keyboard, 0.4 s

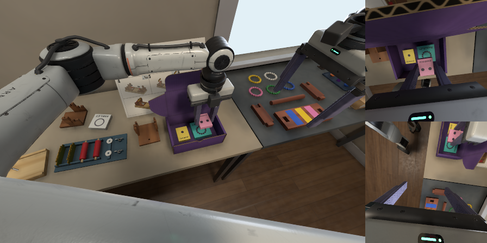R 314 293 271, 0 100 0, -25 0 97, 128. L 82 435 317, 0 100 0, 97 0 26, 47. Base. Head 8 55. Camera 1356, 0 81 58, 100 0 0

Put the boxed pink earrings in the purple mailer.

L> a6 f56 w21 x3
